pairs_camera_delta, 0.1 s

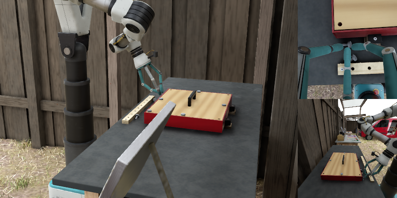R 47 -31 1714, 48 87 12, -71 46 -53, 13, tips 0 -17 199, 15 9 199, 4 -3 191. Base. Camera 521, 0 -96 -30

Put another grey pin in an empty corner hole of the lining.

position x=+0 y=+0 z=+0 grip=+12 thumb thumb_x=+0 thumb_y=+1 thumb_z=+0 index index_x=+0 index_y=+0 index_z=+0 middle middle_x=+17 middle_y=-10 middle_z=-11 | base forward=+0 left=+0 turn_left=+0.0
